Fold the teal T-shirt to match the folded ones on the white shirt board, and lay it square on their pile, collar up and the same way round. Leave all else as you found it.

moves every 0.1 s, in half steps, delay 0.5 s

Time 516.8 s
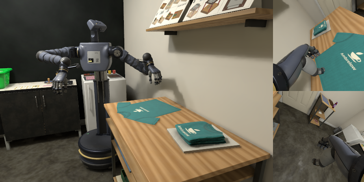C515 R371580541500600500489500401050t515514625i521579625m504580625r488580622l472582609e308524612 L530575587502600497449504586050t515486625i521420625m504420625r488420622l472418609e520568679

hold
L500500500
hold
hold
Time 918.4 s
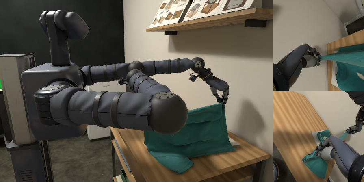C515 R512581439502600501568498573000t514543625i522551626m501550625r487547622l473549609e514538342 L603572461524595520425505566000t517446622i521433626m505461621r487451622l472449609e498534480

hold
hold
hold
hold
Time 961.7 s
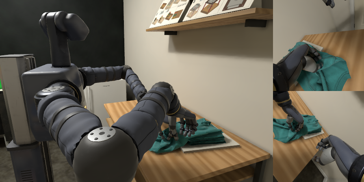C515 R538583400510599502573491568027t515526624i521568625m504568625r487569622l472571609e487541307 L534613448509598484408514537013t515467624i521440625m504439625r488438621l472436609e479545537

R488508528499500502500 L492502534
R489508530 L492500534
R488508532501500503500 L495496533
R488510534 L495492533
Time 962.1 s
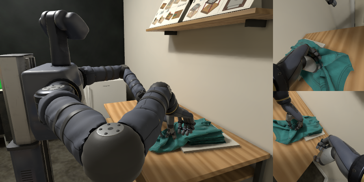C515 R536585404509600502573492568027t515526624i521568625m504568625r487569622l472571609e490542309 L532614454509598484408514537013t515467624i521440625m504439625r488438621l472436609e475545542

R488510534499500502500 L494488530
R486510533 L491486525502500501500
R486510531 L489484519504498502500
R487510529499502502500 L487482516508496501500
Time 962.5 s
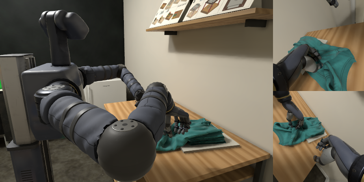C515 R534587410508600502573493568027t515526624i521568625m504568625r487569622l472571609e495542314 L531613461509598484408514537013t515467624i521440625m504439625r488438621l472436609e469544547

R488512528e520498524 L482476512510496502500
R489512526 L478472510509498504500
R489510526502502501500 L476470509509498504500e492466503
R490510524 L474468509510496502500e493466501
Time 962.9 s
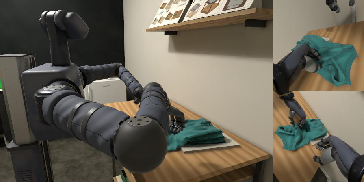C515 R531589417507600502573494568027t515526624i521568625m504568625r487569622l472571609e500543319 L529611467509599485408513537013t515467624i521440625m504439625r488438621l472436609e465542550

R490512522500502500500 L473468506510496502500
R491512520 L474468504508498501500
R492510518499502502500 L477468503507498503500
R493508517 L478470501506498502500
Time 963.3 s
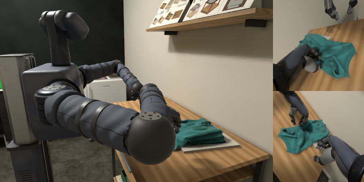C515 R528592424506600502574495567027t515526624i521568625m504568625r487569622l472571609e505543325 L524604470507600493407509535013t515467624i521440625m504439625r488438621l472436609e463536551

R494506513 L480474500506498502500
R497504507 L487486499
hold
L500500500
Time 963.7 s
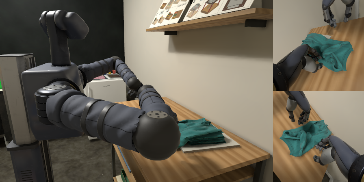C515 R527594428505600501575495566027t515526624i521568625m504568625r487569622l472571609e508545329 L519598471506600499406506534013t515467624i521440625m504439625r488438621l472436609e461531552

hold
R497500501 L500500500t500504500i500495500m500496500r500496500l500496500
R497504503 L499504497t500507500i500492500m500493500r500493500l500493500
R497510507 L499510493
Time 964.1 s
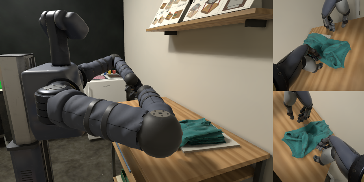C515 R526595429505600501575496566027t515526624i521568625m504568625r487569622l472571609e509545331 L517595471505600501406504533013t515467624i521440625m504439625r488438621l472436609e460528552

R496514509499498502500 L498516490
R495516511 L498518490
R495518511500498500500 L498520490499500502500
R495520511500496500500 L498524490
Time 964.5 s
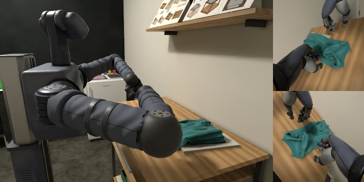C515 R526595430505600501575495566027t515526624i521568625m504568625r487569622l472571609e509546332 L516595471505600501406504533022t515472625i521434625m504434625r488434621l472432609e461528551

R495524511499496502500 L498524488499500502500e515508491
R495526511499496502500 L498526488e516508489
R495526511501496503500 L500528491499500502500
R496528509 L499530493
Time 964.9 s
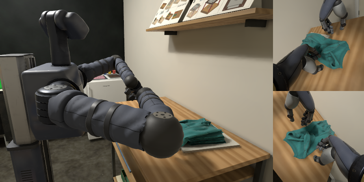C515 R525599432504600501574496567027t515526624i521568625m504568625r487569622l472571609e511548334 L516600469504600501406503533027t515474624i521432625m504432625r488432621l472430609e463531550

R498530506499498502500 L500530496
R498530504499496502500e501508507 L499530497499500502500
R499532502 L500530500
R499530502 L500530500
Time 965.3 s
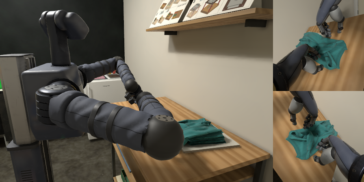C515 R524604434503600501572497569027t515526624i521568625m504568625r487569622l472571609e511551336 L516605467503600501406502533027t515474624i521432625m504432625r488432621l472430609e466533548

R498530499 L498530499
R500528500 L500528500
R500528500 L500526500
R500526500 L500522500
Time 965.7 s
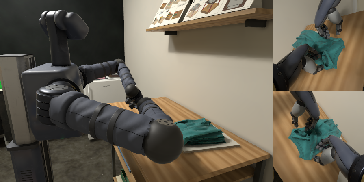C515 R523611435501600501571499570027t515526624i521568625m504568625r487569622l472571609e512553337 L516612466502600500406501533027t515474624i521432625m504432625r488432621l472430609e468537548

R498524499 L500520500
R498520499 L500516500e506506496
L498510499
hold
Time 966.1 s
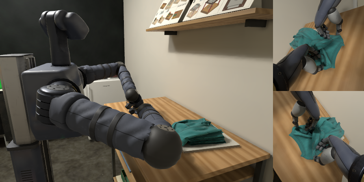C515 R523617435501600501571499570027t515526624i521568625m504568625r487569622l472571609e511557337 L516617466502600500406501533027t515474624i521432625m504432625r488432621l472430609e469542547

hold
hold
Li500501500
L500502500
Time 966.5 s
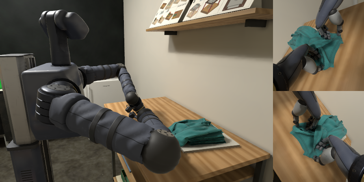C515 R523621435501600501571498570027t515526624i521568625m504568625r487569622l472571609e511560337 L516620466502600500406502533027t515474624i521432625m504432625r488432621l472430609e469543547

R502502501 Li500501501
R502506501 L500504500
hold
L500504500
hold
Ri500501500m499500500
Rt500501500i500500501r500498500l500499500 Lt500499500i500502499r500501500l500501500
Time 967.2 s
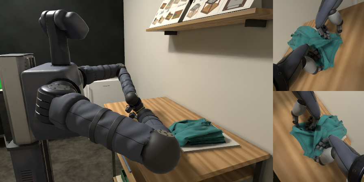C515 R523621435501600501571498570027t515526624i521567625m504568625r487569622l472571609e511560337 L516621466502600500406502533027t515474624i521432626m504432625r488432621l472430609e469544547

Rt500505500i500496500m500496500r500494500l500495500 Lt500495500i500507499m500505500r500505500l500505500
R500504500i500495500
Rt500505500i500494500m500495500r500494500l500495500 Lt500495500m500505500r500505500l500505500
Rt500504500i500494500m500495500r500494500l500495500 Lt500495500i500505500m500505500r500505500l501505500
Rt500504500i500494500m500495500r500494500 Lt500495500i500505500m500505500r500505500l501505500
Rt500504500i500493499m500495500r500494500l500496500 Lt500495500i500505500m500505500r500505500l500505500
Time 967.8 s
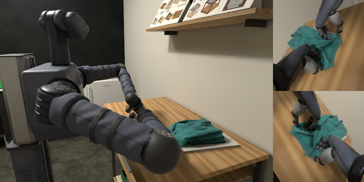C515 R523621435502600501571498570023t515528624i521566626m504566625r487565622l472568609e511560337 L516621466502600500406502533022t515472625i521436625m504435625r488434622l472432609e469544547

Rt500505500i500493500m500495500r500494500l500496500 Lt500495500i500506500m500505500r500505500l500505500
Rt500505500i500494500m500495500r500494500l500496500 Lt500494500i500507500m500505500r500505500l500505500
Rt500505500i500494500m500495500r501494499l500496500 Lt500494499i500508499m500505500r500505500l500505500
Rt500506500i500492499m500495500r501494499l500496500 Lt501493500i500505499m500505500r500505500l500505500
